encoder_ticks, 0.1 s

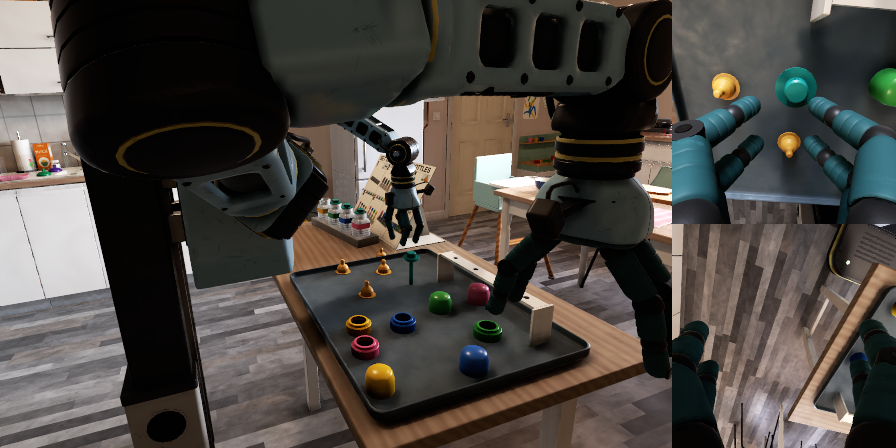R joints 46 124 -38 123 -64 88 80, 292 -451 292, 0 0 -100, -34 94 0, 112, tips 19 -66 131, 19 66 131, -19 66 131, -19 -66 131. L joints -56 144 39 103 -68 58 -37, 477 206 143, 2 1 -100, 7 -100 -1, 36, tips 18 26 131, 19 -26 131, -19 -25 131, -19 25 131. Torso joints 732. Base. Camera -10 -688 492, 31 91 -29, 94 -33 -5
2574,3460,1611,3452,1317,3046,2954,112,19,-66,131,19,66,131,-19,66,131,-19,-66,131,1415,3682,2495,3225,1274,2712,1622,36,18,26,131,19,-26,131,-19,-25,131,-19,25,131,732,0,0,2048

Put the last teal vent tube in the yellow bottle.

2576,3461,1611,3452,1319,3046,2954,112,19,-66,131,19,66,131,-19,66,131,-19,-66,131,1365,3694,2524,3211,1256,2707,1597,36,18,26,131,19,-26,132,-19,-25,131,-19,25,131,732,0,0,2048
